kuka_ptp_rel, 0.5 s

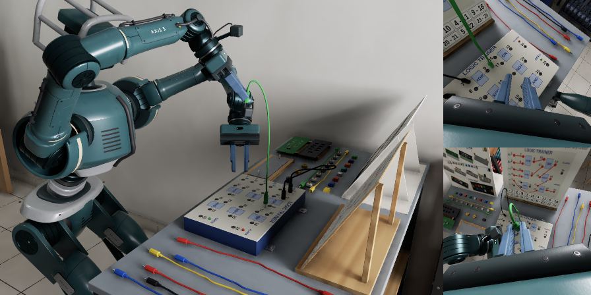R joints 142 22 -105 90 108 -72 51, 502 -36 363, 60 16 -78, 26 -97 0, 11. L joints 116 34 -112 102 121 -41 -19, 487 5 145, 18 -62 -77, -96 -26 -2, 22. Torso joints 267. Base. Camera 742 -1000 600, -27 89 -36, 96 30 0

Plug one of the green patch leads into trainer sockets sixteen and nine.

R: PTP_REL {A1 0.02, A2 0.05, A3 0.05, A4 0.01, A5 0.01, A6 -0.05, A7 -0.01}
R: GRIP(0.4)
L: PTP_REL {A1 -5.23, A2 -1.68, A3 0.23, A4 -7.93, A5 2.13, A6 -0.72, A7 -7.85}
L: GRIP(33.4)
